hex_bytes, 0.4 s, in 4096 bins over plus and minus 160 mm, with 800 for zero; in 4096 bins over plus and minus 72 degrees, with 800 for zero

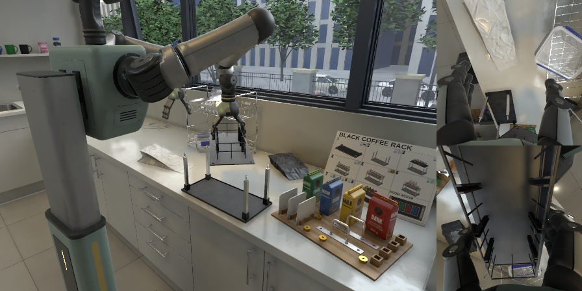R 38 364 1139, 0 100 0, -100 0 -3, 113, tips 0 -66 145, 23 64 147, 0 64 147, -23 64 147. L -235 358 1515, 0 100 0, 83 0 55, 126, tips 0 76 145, 23 -74 147, 0 -74 147, -23 -74 147. Base. Camera 661, -1 34 94, 100 2 0

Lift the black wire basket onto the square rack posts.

8CC8928058027FE5DB3A2800800800800800800800800800800800800800800800800800800000800800800800800800800800800800800800800800800
